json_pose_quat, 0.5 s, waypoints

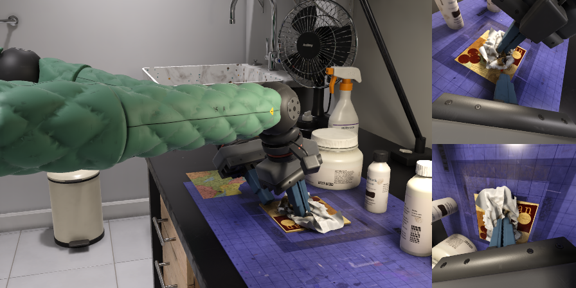R 1106 -116 783, 33 9 -94, -89 -30 -34, 2. L 1066 -43 780, 28 -72 -64, -93 -36 0, 0. Camera 743 -851 1144, 25 93 -28, 96 -27 -1
{"right": {"position": [1.106, -0.116, 0.783], "rotation": [0.135, -0.800, 0.574, -0.111], "gripper": 0.002}, "left": {"position": [1.066, -0.043, 0.780], "rotation": [0.239, 0.745, -0.513, 0.352], "gripper": 0.000}}

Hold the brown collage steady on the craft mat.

{"right": {"position": [1.102, -0.115, 0.780], "rotation": [0.135, -0.800, 0.573, -0.112], "gripper": 0.000}, "left": {"position": [1.066, -0.044, 0.775], "rotation": [0.238, 0.747, -0.514, 0.349]}}
